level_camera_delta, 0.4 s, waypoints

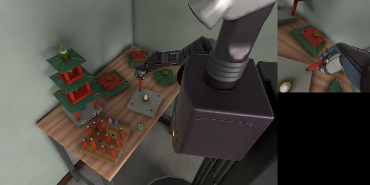R 6 798 837, -1 100 3, -72 -3 69, 10, tips 13 27 104, 20 50 105, 5 49 105, -9 36 47, -18 35 43. Base. Camera 1703, 0 74 68, 100 0 0

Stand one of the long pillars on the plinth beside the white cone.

R500508499500500499490t501510497i499494498m499495498r500500500l500499500 B500500500
